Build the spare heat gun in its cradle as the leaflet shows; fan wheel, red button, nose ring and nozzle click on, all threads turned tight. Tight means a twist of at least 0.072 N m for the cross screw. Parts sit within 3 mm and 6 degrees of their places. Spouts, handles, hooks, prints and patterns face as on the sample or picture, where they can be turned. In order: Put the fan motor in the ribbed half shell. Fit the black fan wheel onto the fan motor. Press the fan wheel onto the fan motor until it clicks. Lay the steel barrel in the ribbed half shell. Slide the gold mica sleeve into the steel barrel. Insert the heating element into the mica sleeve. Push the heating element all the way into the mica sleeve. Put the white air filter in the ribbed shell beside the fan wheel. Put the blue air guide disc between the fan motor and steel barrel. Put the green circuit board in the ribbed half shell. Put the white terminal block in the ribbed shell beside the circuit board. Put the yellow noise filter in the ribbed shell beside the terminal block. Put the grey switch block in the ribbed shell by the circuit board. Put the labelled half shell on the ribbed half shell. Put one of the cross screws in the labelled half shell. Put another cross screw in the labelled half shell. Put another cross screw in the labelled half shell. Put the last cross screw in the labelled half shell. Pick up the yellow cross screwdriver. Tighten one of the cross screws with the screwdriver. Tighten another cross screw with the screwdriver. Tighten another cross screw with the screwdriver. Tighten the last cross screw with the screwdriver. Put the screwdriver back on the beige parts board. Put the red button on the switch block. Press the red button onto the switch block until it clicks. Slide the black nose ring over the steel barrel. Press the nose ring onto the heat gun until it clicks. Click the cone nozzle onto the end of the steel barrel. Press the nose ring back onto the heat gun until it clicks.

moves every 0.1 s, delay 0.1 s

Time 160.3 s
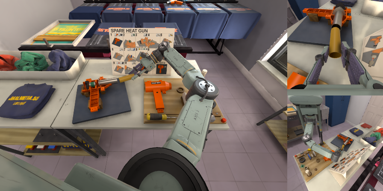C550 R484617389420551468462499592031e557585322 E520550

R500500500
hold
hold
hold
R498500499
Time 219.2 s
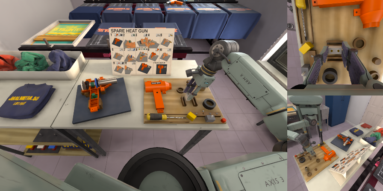C550 R559612347480598500503500600036e596572262 E520550

R437495498499518499500
R433496498500520500500
R432497497500520500500
R431497497500520500500
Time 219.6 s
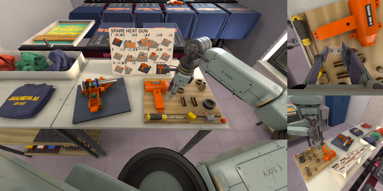C550 R533609347483598505529500596036e593566269 E520550

R432497498500520500500
R432497498500520500500
R433497498500520501500
R431496497501521501500
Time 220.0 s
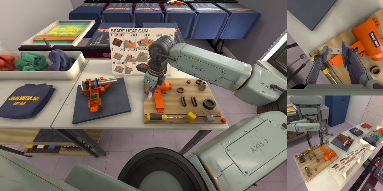C550 R507608346486599509553500585036e585554286 E520550

R432496498501521501500e459485548
R432496498501520501500e452496552
R432497499501520502500e448503551
R432496498502520501500e442506549
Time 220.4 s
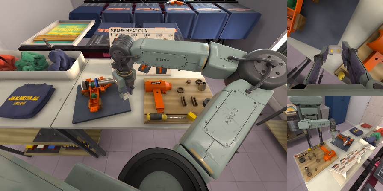C550 R478606344489599513576500564036e567546307 E520550

R436496498502519501500e441505541
R444497498501517502500e445497528
R454498498501514502500e454492517
R465498499501511501500e463499513
